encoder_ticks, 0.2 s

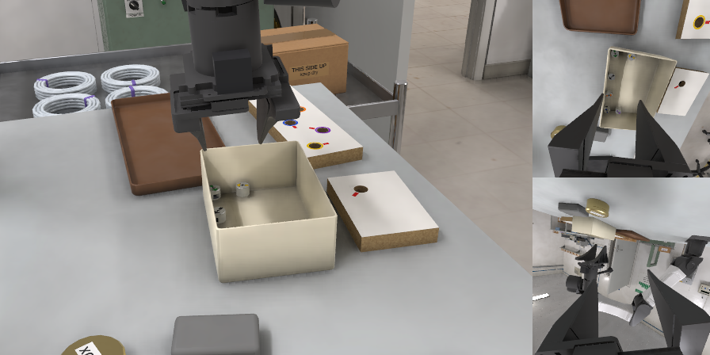R joints 64 -70 166 9 93 -22, 193 -91 125, 48 84 -26, -85 37 -37, 75. L joints 27 32 68 78 93 -63, 436 165 104, 5 4 -100, 100 0 5, 51. Camera 387 -382 363, 13 86 -49, 99 -16 -1
2772,1255,3939,2147,3109,1799,75,2352,2407,2827,2940,3108,1327,51

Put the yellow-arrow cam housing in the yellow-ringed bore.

2772,1255,3939,2147,3109,1799,75,2335,2419,2857,2918,3123,1317,28
